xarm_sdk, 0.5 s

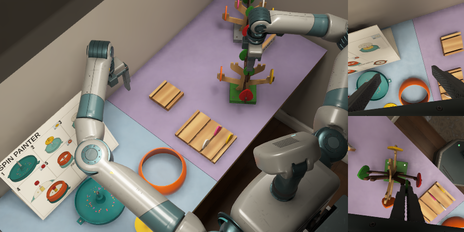R 524 -392 263, 0 0 -100, -69 73 0, 5. L 749 101 307, 0 0 -100, 0 -100 0, 128. Camera -81 495 1636, 40 -33 -86, -67 -75 -3
right.set_servo_cartesian([524.0, -392.5, 263.3, -179.9, 0.2, -136.8])
right.set_gripper_position(35)
left.set_servo_cartesian([748.7, 101.4, 306.7, 180.0, 0.1, 0.0])
left.set_gripper_position(850)

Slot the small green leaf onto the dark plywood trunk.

right.set_servo_cartesian([523.8, -392.6, 248.6, -180.0, 0.2, -136.8])
right.set_gripper_position(2)
left.set_servo_cartesian([748.8, 101.5, 306.7, 180.0, 0.0, 0.0])
